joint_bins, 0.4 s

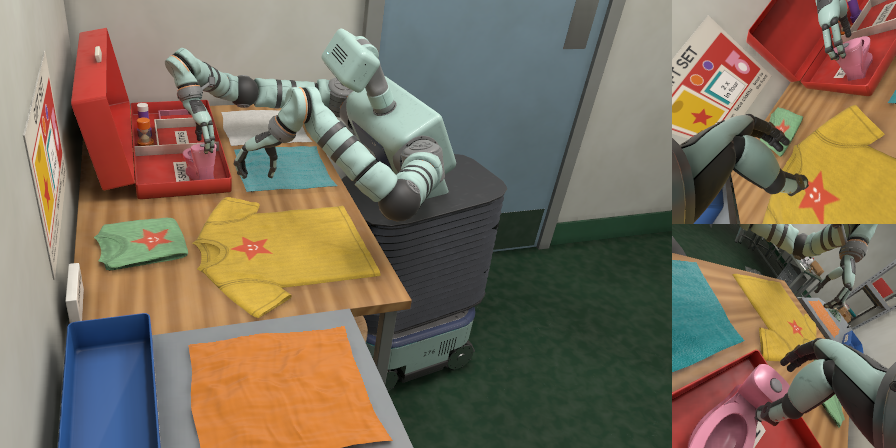R joints 112 44 -37 63 144 -121 -3, 660 -81 900, 0 -1 -100, -8 100 -1, 61, tips 13 3 105, 18 76 106, 3 77 105. L joints 110 75 -39 100 123 -109 62, 618 205 953, 0 0 -100, -90 43 0, 45, tips 13 -11 105, 18 -68 105, 4 -69 105. Torso joints 31. Base. Camera 1082 1424 1671, -41 -73 -55, -89 44 7

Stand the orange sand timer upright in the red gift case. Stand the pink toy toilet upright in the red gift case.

116 128 130 137 119 136 123 152 128 132 128 128 125 128 128 125 128 128 128 128 128 128 128 128 143 128 128 128 128 128 128 128 128 128 128 128 128 128
